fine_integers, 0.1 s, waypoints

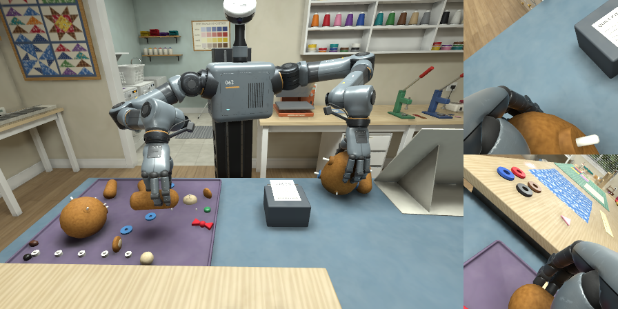R 539 -344 126, 1 1 -100, 99 -17 1, 44, tips 16 16 124, 26 76 125, 6 76 125, -13 42 58. L 508 227 117, -40 7 -92, -90 18 40, 95, tips 11 8 123, 29 -102 124, 6 -106 124, -17 -100 121. Base. Camera 1068 -289 469, -88 21 -42, 24 97 -2
53872,-34392,12592,24029,20200,230,4350,1591,1623,12361,2621,7624,12477,560,7623,12462,-1342,4154,5757,50818,22671,11661,17992,-21927,-4459,9535,1132,806,12267,2863,-10170,12439,560,-10588,12423,-1735,-9984,12081,0,0,0

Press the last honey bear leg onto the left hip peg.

53869,-34389,15413,24045,20211,162,2927,2275,6524,10449,2423,5051,11786,560,5027,11537,-1327,4138,5761,50366,22811,10881,17790,-21816,-4667,7996,1650,-4622,12174,2563,-6776,12635,560,-8525,12433,-1636,-9006,12191,-4,0,-2
